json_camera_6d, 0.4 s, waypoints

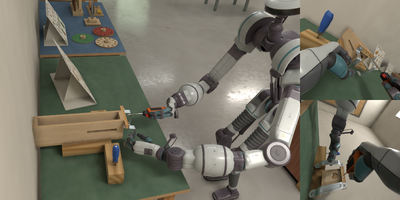R 7 75 1459, -94 20 -29, 31 12 -94, 34, tips 7 32 151, 31 83 154, 8 91 155. L -74 184 1407, -38 -34 86, 93 -10 36, 20, tips 22 -38 153, 31 -77 155, 6 -78 155. Base. Camera 1888, 13 -79 -60
{"right": {"position": [0.007, 0.075, 1.459], "rotation": [0.157, 0.973, 0.172, 0.315, 0.115, -0.942], "gripper": 0.034, "thumb": [0.007, 0.032, 0.151], "index": [0.031, 0.083, 0.154], "middle": [0.008, 0.091, 0.155]}, "left": {"position": [-0.074, 0.184, 1.407], "rotation": [0.035, -0.933, -0.357, 0.926, -0.104, 0.362], "gripper": 0.020, "thumb": [0.022, -0.038, 0.153], "index": [0.031, -0.077, 0.155], "middle": [0.006, -0.078, 0.155]}, "base": [0.000, 0.000, 0.000]}

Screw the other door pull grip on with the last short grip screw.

{"right": {"position": [0.005, 0.074, 1.460], "rotation": [0.158, 0.972, 0.172, 0.314, 0.116, -0.942], "gripper": 0.019, "thumb": [0.012, 0.068, 0.139], "index": [0.030, 0.062, 0.147], "middle": [0.008, 0.076, 0.151]}, "left": {"position": [-0.073, 0.183, 1.407], "rotation": [0.035, -0.933, -0.357, 0.926, -0.104, 0.363], "gripper": 0.018, "thumb": [0.022, -0.039, 0.153], "index": [0.030, -0.077, 0.155], "middle": [0.006, -0.078, 0.154]}, "base": [0.000, 0.000, 0.000]}
